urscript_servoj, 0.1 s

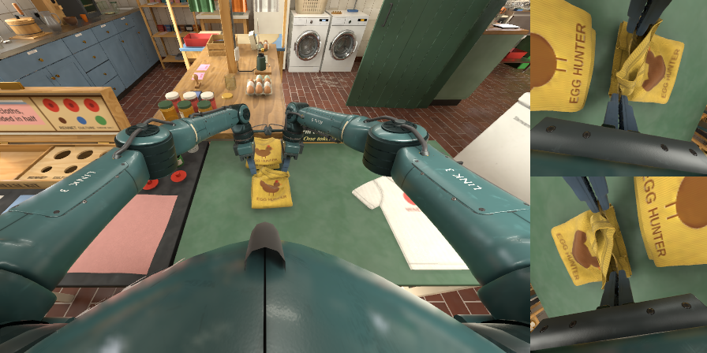R joints 78 4 -99 34 -73 84 -61, 556 -73 55, -27 14 -95, 96 -1 -28, 3. L joints 77 1 -97 30 108 -84 -61, 553 44 52, -28 -20 -94, -96 -1 29, 4. Torso joints 444. Base. Head 0 50. Camera 107 0 547, 64 0 -77, 0 -100 0
servoj([1.3660, 0.0737, -1.7364, 0.5966, -1.2736, 1.4748, -1.0571]) # right
rq_move(248) # right
servoj([1.3422, 0.0137, -1.7009, 0.5284, 1.8859, -1.4636, -1.0617]) # left
rq_move(246) # left
set_torso([0.444])
set_base([0.000, 0.000, 0.0000])
set_head([-0.0009, 0.8721])

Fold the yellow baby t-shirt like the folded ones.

servoj([1.3614, 0.0486, -1.7385, 0.5455, -1.2729, 1.4923, -1.0782]) # right
rq_move(223) # right
servoj([1.3383, -0.0110, -1.7025, 0.4818, 1.8857, -1.4802, -1.0782]) # left
rq_move(223) # left
